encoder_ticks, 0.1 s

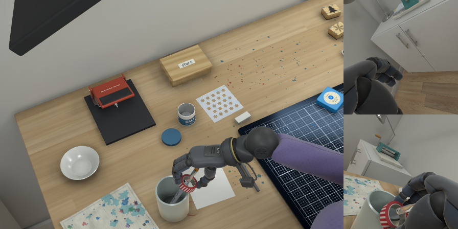R joints -4 32 8 112 52 -45 -6, 476 -340 877, 34 28 -90, 92 12 38, 34, tips 16 14 105, 26 64 106, 7 64 106. L joints 31 28 1 94 28 -83 1, 563 392 921, 0 0 -100, -100 0 0, 83, tips 17 11 104, 26 -92 107, 7 -92 107. Torso joints 362. Camera 266 194 1926, 24 -54 -81, -94 -34 -6
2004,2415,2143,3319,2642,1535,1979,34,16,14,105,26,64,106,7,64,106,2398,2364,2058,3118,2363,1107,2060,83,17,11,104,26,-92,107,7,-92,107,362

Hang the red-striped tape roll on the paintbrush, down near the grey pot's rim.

2004,2415,2143,3319,2643,1535,1979,20,17,17,105,26,62,106,7,63,106,2398,2364,2058,3118,2363,1107,2060,83,17,11,104,26,-92,107,7,-92,107,362
